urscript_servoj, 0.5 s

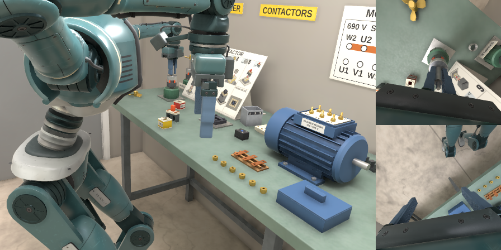R joints -2 115 22 129 -58 89 -136, 301 -312 1066, 0 0 -100, 0 100 0, 110. L joints 110 100 -103 66 84 -95 -76, 261 717 935, 1 0 -100, 69 73 0, 15. Torso joints 358. Base. Camera 232 -865 1264, 7 93 -36, 100 -6 5
servoj([-0.0344, 2.0033, 0.3906, 2.2486, -1.0206, 1.5523, -2.3743]) # right
rq_move(0) # right
servoj([1.9261, 1.7389, -1.7959, 1.1599, 1.4699, -1.6589, -1.3316]) # left
rq_move(219) # left
set_torso([0.358])
set_base([0.000, 0.000, 0.0000])

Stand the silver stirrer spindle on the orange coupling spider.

servoj([-0.0327, 2.0018, 0.3901, 2.2486, -1.0205, 1.5539, -2.3746]) # right
servoj([1.9244, 1.7429, -1.7989, 1.1673, 1.4704, -1.6537, -1.3283]) # left
rq_move(152) # left
set_base([0.000, 0.000, -0.0001])
